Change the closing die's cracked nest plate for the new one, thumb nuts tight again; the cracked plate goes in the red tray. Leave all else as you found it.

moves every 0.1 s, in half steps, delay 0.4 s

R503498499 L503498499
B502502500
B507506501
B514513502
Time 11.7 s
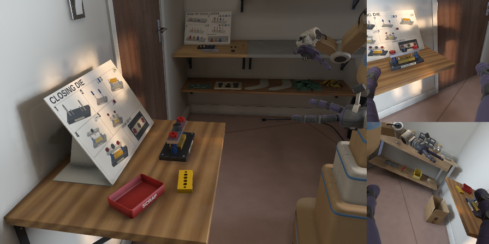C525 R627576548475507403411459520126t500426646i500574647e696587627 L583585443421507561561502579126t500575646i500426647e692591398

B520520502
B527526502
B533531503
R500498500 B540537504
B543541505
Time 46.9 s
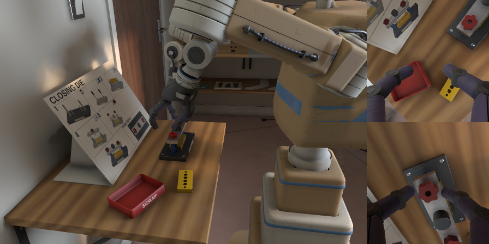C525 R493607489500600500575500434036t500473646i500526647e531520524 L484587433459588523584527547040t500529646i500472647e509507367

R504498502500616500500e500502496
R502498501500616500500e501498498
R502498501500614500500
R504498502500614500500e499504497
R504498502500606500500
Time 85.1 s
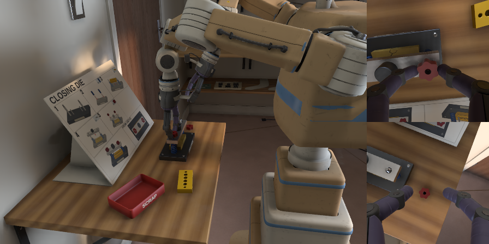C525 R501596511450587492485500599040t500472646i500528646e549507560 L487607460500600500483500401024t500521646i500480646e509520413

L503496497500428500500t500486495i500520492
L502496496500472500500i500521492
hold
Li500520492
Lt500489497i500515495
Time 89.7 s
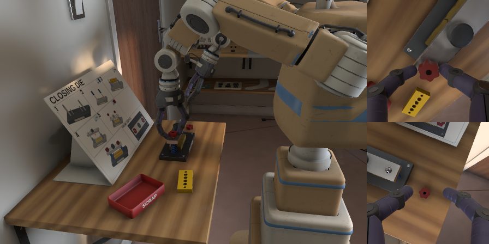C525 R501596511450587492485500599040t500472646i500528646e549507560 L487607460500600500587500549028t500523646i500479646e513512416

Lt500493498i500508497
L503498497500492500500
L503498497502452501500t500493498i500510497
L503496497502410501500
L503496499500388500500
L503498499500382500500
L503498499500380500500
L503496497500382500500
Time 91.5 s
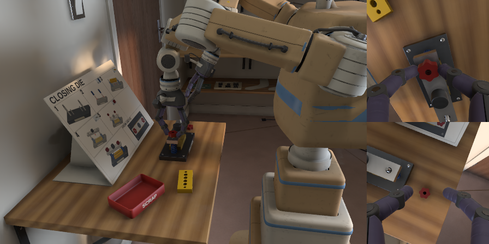C525 R501596511450587492485500599040t500472646i500528646e549507560 L487607460500600500407500536025t500522646i500480646e509520413

L501496498500382500500e501502503
L502498496500382500500e500506504
L502498496500380500500e500506504
L502496496499378502500e501500503
L502496496499382502500e501502503
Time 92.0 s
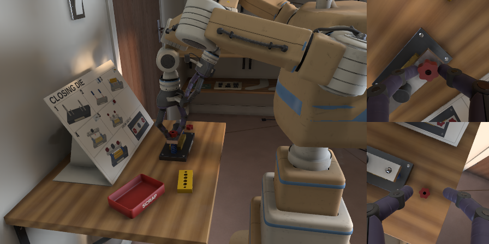C525 R501596511450587492485500599040t500472646i500528646e549507560 L487607460500600500431500428025t500522646i500480646e510520414

L502496496500382500500e501502503
L502494496500382500500e501500503
L503492499500380500500
L503492497500382500500e499506502
L502496496500390500500e498506499
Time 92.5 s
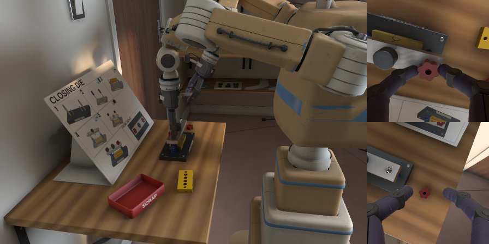C525 R501596511451587492485500599040t500472646i500528646e549507560 L487607460500600500531500405025t500522646i500480646e510520414

L502494496499428502500
hold
hold
L503498497502500501500
hold
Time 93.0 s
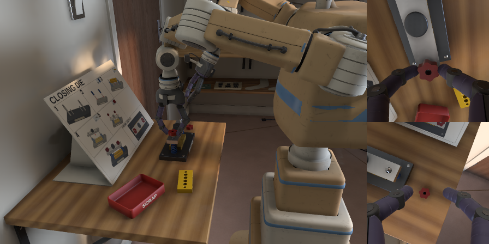C525 R501596511450587492485500599040t500472646i500528646e549507560 L486606460500600500597500477025t500522646i500480646e509521414

hold
R500498485 L503494499
R497498471 L503490499
R492500445 L502490496
R488502424 L499492487500506500500
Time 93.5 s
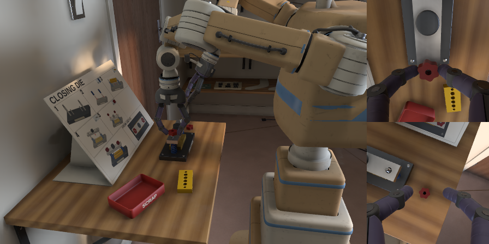C525 R501596511450587492485500599040t500472646i500528646e549507560 L487606460500600500598500482025t500522646i500480646e509521413

R484504403 L480504438500538500500
R482502391 L463522390500566500500
R484502396e473504398 L467546396501562498500
R487502410 L482562434501540498500
R492500440 L494566472500520500500
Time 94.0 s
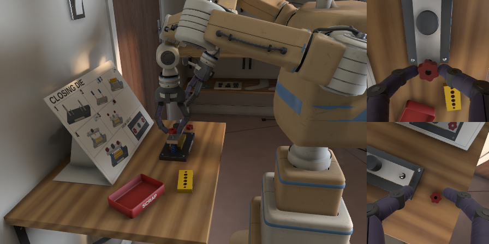C525 R499597499451587492485500599040t500472646i500528646e540507545 L486605459500600500597500478025t500522646i500480646e508520409

R497500464 L498564488499508502500e496538505
R500498485 L502548496
L503534499
L504518502500500500500
L504508502
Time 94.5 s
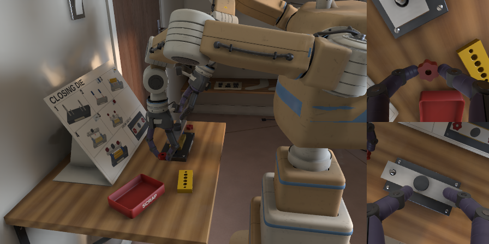C525 R494598477451587493485500599040t500472646i500528646e536508527 L479617440501600501582500442025t500522646i500480646e503525397

hold
L503498499
R503498499
hold
hold
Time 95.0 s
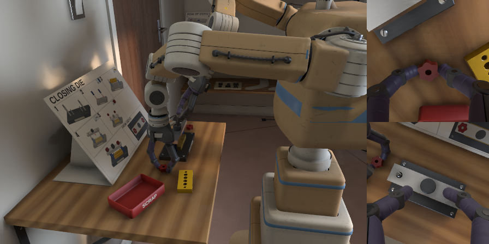C525 R494598475451587492485500599040t500472646i500528646e536508525 L479626440500600500581500442025t500522646i500480646e503530398

hold
hold
R503496503 L502498501
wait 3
R501506498 Lt500497499i500505499
R498514499 Lt500499500i500501500
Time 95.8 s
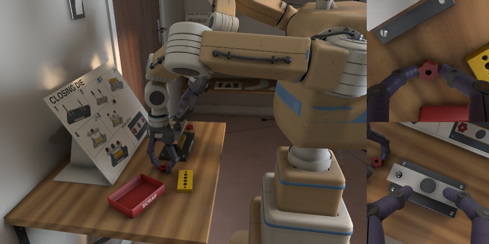C525 R494598475450587492485500599040t500472646i500528646e536508525 L479626440500600500581500442025t500522646i500481646e503530398

R494524498 Lt500502500i500498500
R490532498 Lt500504500i500495500
R490532498 L504492502t500511500i500488500
R492528499 L504484502t500512500i500485500
R496518498 L503466499t500507500i500489500
R500510500 L503448497501500503500i500495500
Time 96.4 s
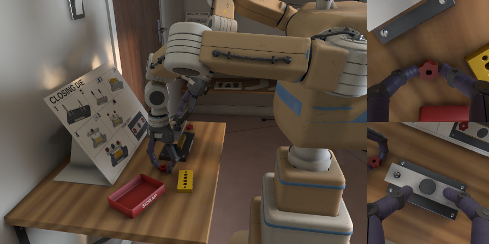C525 R493602475451587492485500599040t500472646i500528646e535511524 L479626440500600500581500442027t500523646i500480646e503530398

R502502501 L509428495509500519500t500499500i500499500
L516418493519500534500i500501500e505442415
R503498499 L520414489527500546500
L522426489528500548500
L520444493523500540500
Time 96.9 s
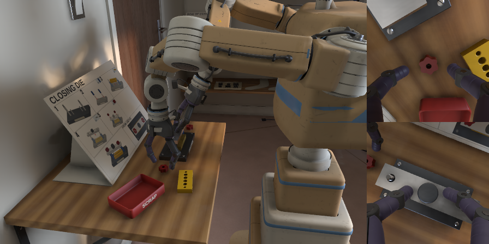C525 R491608475451587492485500599040t500472646i500528646e533516523 L479618440498600501581502442052t500534646i500466646e503524393

L516462498517500527500
L509482499507500514500
hold
hold
Rt500505500i500495500
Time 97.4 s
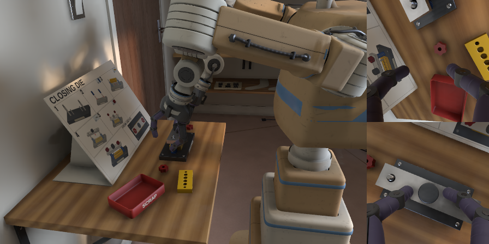C525 R491608475450587492485500599040t500472646i500528646e533516523 L482601438464591521573542446050t500534646i500467647e505514375

hold
Rt500505500
Rt500505500i500496500
Rt500505500i500496500
Rt500505500i500496500
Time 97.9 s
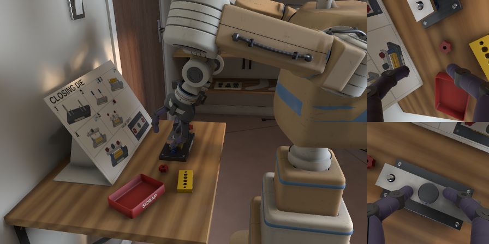C525 R491608475451587492485500599039t500472646i500528646e532516523 L483599438459588524571548448050t500534646i500467647e505514374

Rt500505500i500496500
Rt500505498i500493498
Rt500516493i500477490
Rt500526487i500463480
Rt500522489i500468484
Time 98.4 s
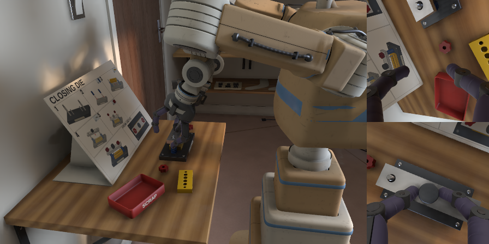C525 R491608475451587492485500599023t500481646i500520646e533516523 L483599438459588524571548448050t500534646i500467647e505514374

R504494502t500515494i500477491
R504488502t500512495i500482493
R502480501t500513495i500480492
R502470501t500516493i500475489
R502462501t500520492i500471487
R505454504t500522490i500467484 L503498503503500499500
R507456520t500525488i500464481 L504498510505498493500
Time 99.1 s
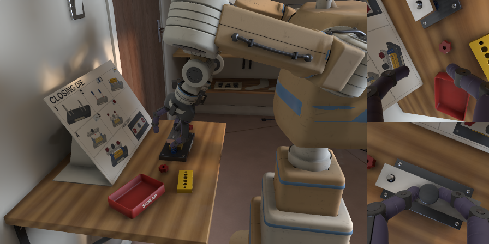C525 R491607475451587492485500599022t500482645i500520646e533515524 L483599438459588524571548448050t500534646i500467647e505514374

R509462541t500527486i500461477 L505498524509494484500
R512474565 L507498546517486468500
R517484585 L510498565525480454500
R520492599 L512500581528474442500e488532519
R521496602 L514502588528474438500e486540535
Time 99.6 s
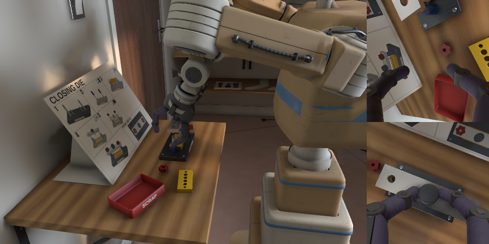C525 R491598479450586492485500599021t500482645i500519646e536508529 L483599440463589527574546451050t500534646i500467647e505515373

R521496597 L515510590523478445500e485546548
R517496579 L514518581517484459500
R513496557e529502551 L515526569510490476500
R509496536 L512526555506496490500e494544547
R507496516 L509522536e499538534
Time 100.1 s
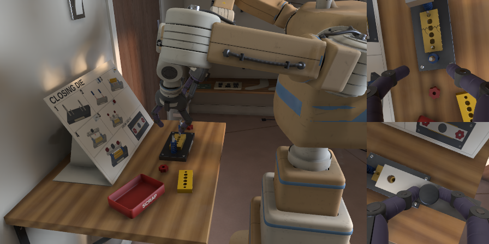C525 R496596503450586492485501599020t500482645i500519646e544507552 L487600461501591542596511475050t500534646i500467647e502523380

L507514520
hold
L502498501
hold
R503496499
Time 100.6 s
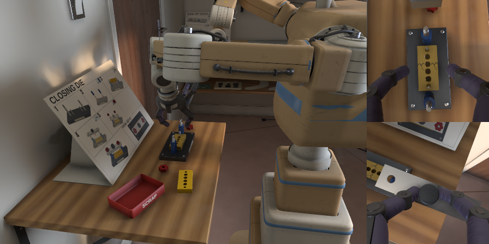C525 R498596512451587492485500599020t500482645i500519646e549508561 L490607474510588546598500480050t500534646i500467647e501532391

L503498499
L503504499
L503514499
L502528496e498534506
L502538496
L502546496
L503544499
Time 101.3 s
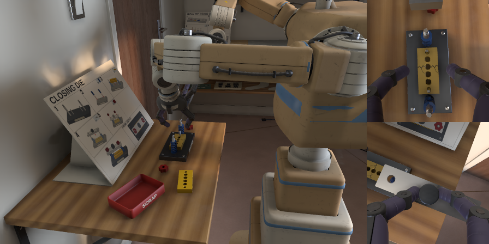C525 R498596512450587492485500599020t500482645i500519646e549507561 L490608474509588546598500480050t500534646i500467647e501534391

L503534499
L503524497
L503514497
L503506499
L501500498
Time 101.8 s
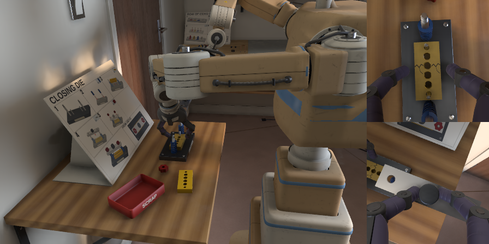C525 R498596512451587492485500599020t500482645i500519646e549507561 L490619474510588546598500480050t500534646i500467647e501542392

hold
hold
Lt500495500i500505500
hold
Lt500495500
Lt500495500i500505500
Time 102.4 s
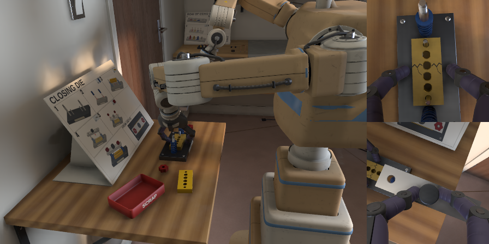C525 R498596512450587492485500599020t500482645i500519646e549507561 L490622474509588546598500480050t500534646i500467646e502544392

Lt500495500i500505500
Lt500495500
Lt500499500i500501500
Lt500488496i500516495
Lt500477491i500532487
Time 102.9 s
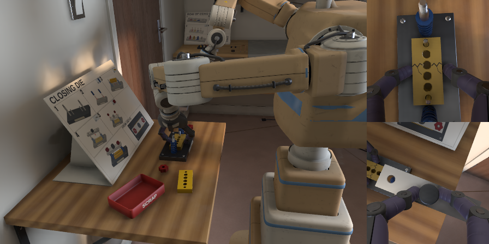C525 R498596512450587492485500599020t500482645i500519646e549507561 L490622474509588546598500480038t500527646i500473647e502544392

Lt500469486i500542478
L503496499t500473489i500538482
L503490499t500480493i500531488
L503480499t500487496i500522493
L503470499i500521494
L503458499t500487496
L503444499
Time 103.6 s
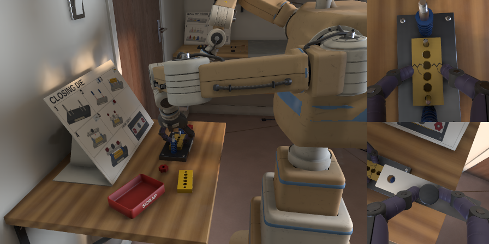C525 R498596512451587492485500599020t500482645i500519646e549507561 L490622474509588546598500480033t500524645i500474646e502544392

L499432491
L495432481
L488444461498502499500e500462474
L480460438498504499500i500521493e499464456
L470476414500506500500t500485496i500523492
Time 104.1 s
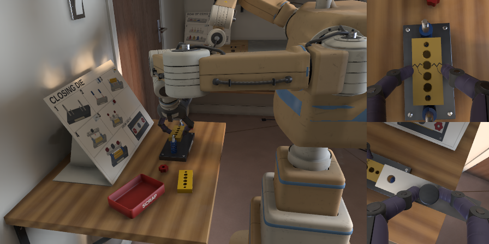C525 R498596512450587492485500599020t500482645i500519646e549507561 L489610474509588546598501480034t500525645i500474646e501537390

L464490399501508498500t500486496i500522493
L461502389501510498500t500487496i500521493
L461512389498510499500
L461520391498510499500t500484495i500525491
L462526393500512500500t500481493i500530488
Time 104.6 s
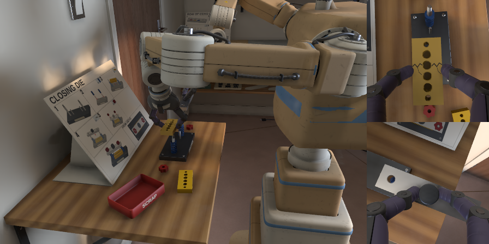C525 R498596512450587492485500599020t500482645i500519646e549508561 L483601457511588546597500476034t500525646i500474646e501530377

L464530394500512500500t500478491i500534485e508500480
L464532394500512500500t500475490i500537483
L465528401499512502500t500472488i500540480
L470526410497510501500t500471487i500542478
L476518432497508501500
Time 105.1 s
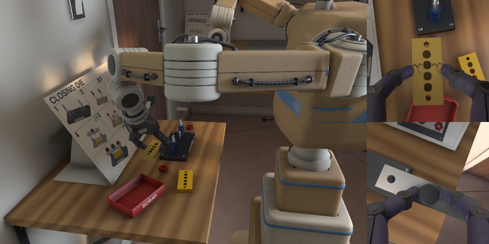C525 R498596512451587492485500599020t500482645i500519646e549507561 L471607428516588545594500467034t500525646i500475646e504531364

L484512455
L494506474
L500500489500502500500t500477491i500535484
L503498499500502500500t500484495i500527490
Lt500488496i500521493
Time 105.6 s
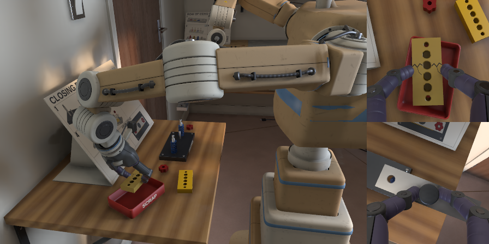C525 R498596511451587492485500599020t500482645i500519646e549507561 L463614408519588543591500459033t500524645i500475646e503533365

hold
hold
L506496500
hold
L506496502
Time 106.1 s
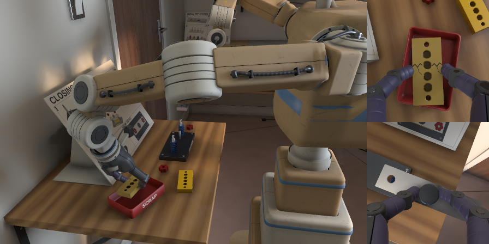C525 R498596511451587492485500599020t500482645i500519646e549507561 L462614406520588543591500458034t500525646i500475646e503533366

L506496502
hold
hold
L506500500500496500500
L506502500500492500500
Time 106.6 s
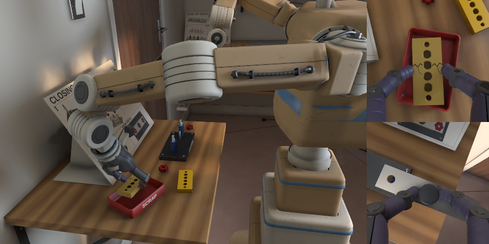C525 R498596511451587492485500599020t500482645i500519646e549507561 L463614407520588543591500459034t500525646i500475646e503533366

L507508503499484502500
L507512503499476502500
L509518504499472502500
L507522503499472502500
L506524502500474500500
L504522500502480501500
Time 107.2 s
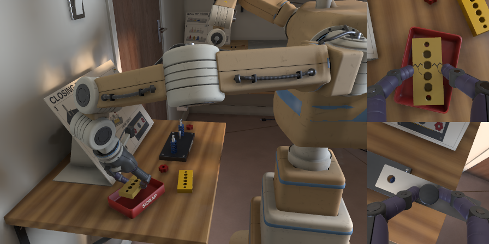C525 R498596512451587492485500599020t500482645i500519646e549507561 L463616407515588544594500466034t500525646i500475646e505535360

L504518500502486501500
L504514502
L502508501499496502500
L502504501
hold
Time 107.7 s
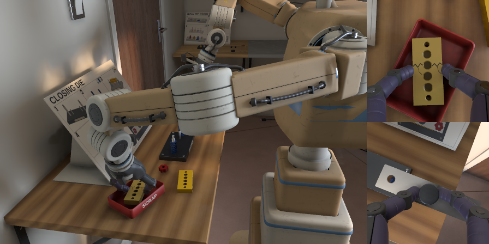C525 R498596511451587492485500599020t500482645i500519646e549507561 L464623407505588546599501488034t500525646i500475646e508541352

hold
Lt500489497i500518494
Lt500496499i500506498
Lt500501500i500499500
Lt500503500i500497500
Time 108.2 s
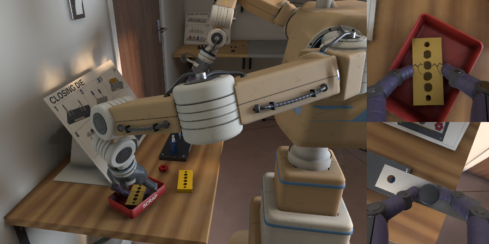C525 R498596511451587492485500599020t500482645i500519646e549507561 L464625407504589546600501490034t500525646i500475646e508542352

hold
hold
Lt500502500
Li500497500
Lt500503500i500496500
hold
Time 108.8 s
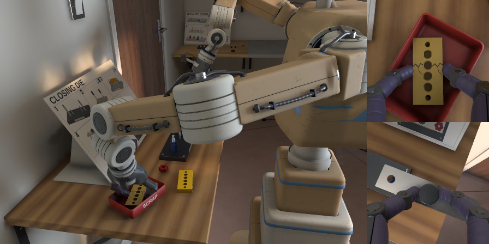C525 R498596511451587492485500599020t500482645i500519646e549507561 L464625407504589546600501490037t500527645i500474646e508542352

Li500495500
L504496500t500503500
L504494500i500494500
L502488501t500503500i500494500
L501482503
L502470501
L502460501t500499500i500501500e496474500
L504452502
L513450505t500499501
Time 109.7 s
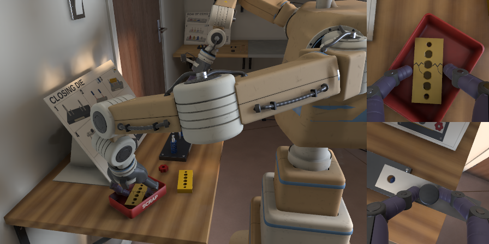C525 R498596511451587492485500599020t500482645i500519646e549507561 L464624407504589546600501490044t500530645i500470646e508542351

L559460524501498498500i500502501
L608474547501496498500
L619488551501496498500
L605500545501496498500e514510477
L582514536e506510492
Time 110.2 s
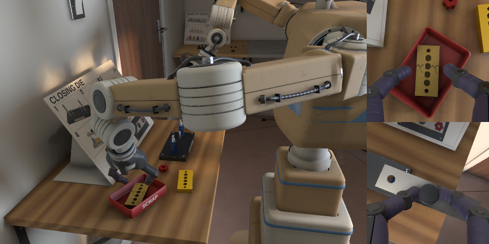C525 R498596511451587492485500599020t500482645i500519646e549507561 L468613409503589546600501491043t500529646i500470646e511536347

L565520527501498498500
L546520519
L528516511
L513508505
hold
